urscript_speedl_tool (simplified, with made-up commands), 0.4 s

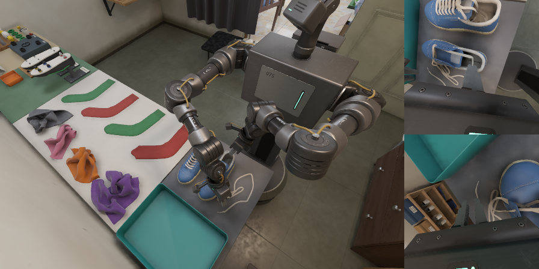R 51 823 215, 19 92 -35, -51 40 77, 14. L 107 779 427, -36 93 -4, 57 26 78, 0. Base. Camera 920, -4 83 56, 100 4 0

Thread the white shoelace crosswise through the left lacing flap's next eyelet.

right: speedl(in_tool([-0.003, 0.006, 0.095, -0.69, 0.06, 0.55]), a=5)
right: rq_move(222)
left: speedl(in_tool([0.000, 0.000, 0.000, 0.00, 0.00, 0.00]), a=5)
left: rq_move(254)
set_base([0.000, 0.000, 0.000])
